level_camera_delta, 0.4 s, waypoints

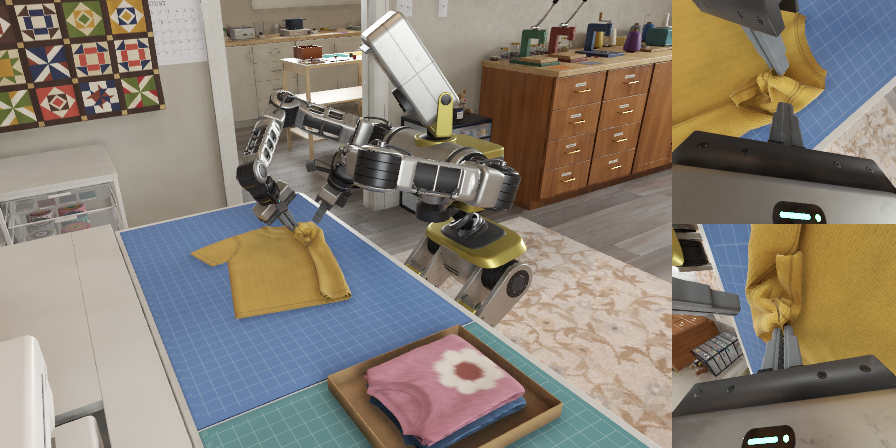R -141 594 1296, 39 85 36, -63 53 -57, 4. L -68 572 1290, -47 86 21, 36 -3 93, 0. Base. Camera 1395, -1 42 91, 100 3 0

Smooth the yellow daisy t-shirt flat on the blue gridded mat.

R500500500500500500496 L497513517499489509500 B500500500
